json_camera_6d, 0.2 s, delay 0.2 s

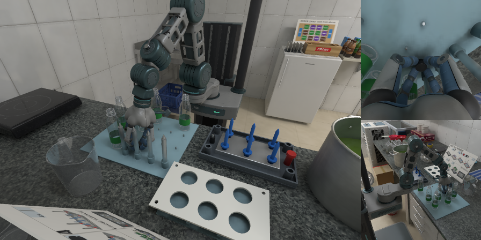R -163 89 685, -19 89 43, -47 30 -83, 26, tips 0 -22 159, 22 0 159, 0 23 159, -22 0 159. Base. Camera 484, 1 -84 -55
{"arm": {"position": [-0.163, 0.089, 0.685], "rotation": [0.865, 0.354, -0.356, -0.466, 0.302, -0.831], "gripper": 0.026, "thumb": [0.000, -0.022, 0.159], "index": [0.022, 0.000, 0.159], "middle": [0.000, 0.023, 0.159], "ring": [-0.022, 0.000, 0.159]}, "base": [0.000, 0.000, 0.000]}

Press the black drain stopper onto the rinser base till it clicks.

{"arm": {"position": [-0.163, 0.085, 0.682], "rotation": [0.865, 0.353, -0.356, -0.466, 0.303, -0.831], "gripper": 0.008, "thumb": [0.000, -0.005, 0.148], "index": [-0.002, 0.000, 0.143], "middle": [0.000, -0.005, 0.143], "ring": [0.006, 0.000, 0.142]}, "base": [0.000, 0.000, 0.000]}
